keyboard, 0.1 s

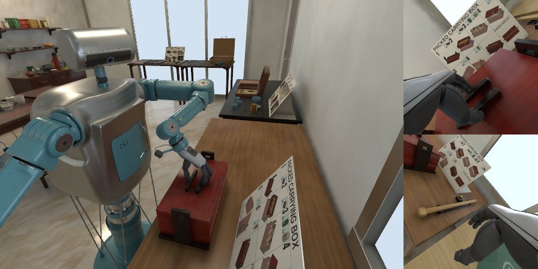R -269 498 71, -1 100 -1, 100 1 7, 67, tips 15 6 124, 21 87 126, 4 87 125. L -34 523 621, 1 100 0, -96 0 29, 47, tips 15 -16 124, 21 -78 125, 4 -79 125. Base. Camera 664, -1 47 88, 100 3 0

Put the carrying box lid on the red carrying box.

R> d14 f9 w9 q6 x22 thumb 0 3 0 index 0 -3 0 middle 0 -3 0
